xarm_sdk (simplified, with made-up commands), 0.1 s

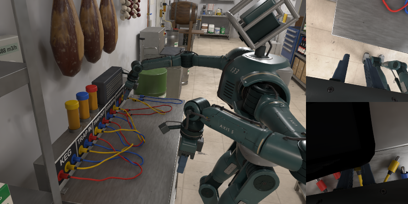R 672 -279 66, 33 1 -94, 1 -100 -1, 16. L 283 379 143, 14 0 -99, 1 -100 0, 32. Base. Camera 272 1003 647, 16 -90 -42, -98 -19 3
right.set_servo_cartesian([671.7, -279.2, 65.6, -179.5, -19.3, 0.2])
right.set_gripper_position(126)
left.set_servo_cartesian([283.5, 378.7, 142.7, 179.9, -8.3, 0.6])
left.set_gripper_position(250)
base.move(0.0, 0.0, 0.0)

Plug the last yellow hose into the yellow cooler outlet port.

right.set_servo_cartesian([688.4, -279.2, 63.5, -179.5, -20.9, 0.1])
right.set_gripper_position(0)
left.set_servo_cartesian([286.5, 378.6, 141.6, 179.9, -8.0, 0.6])
base.move(0.1, 0.0, 0.0)
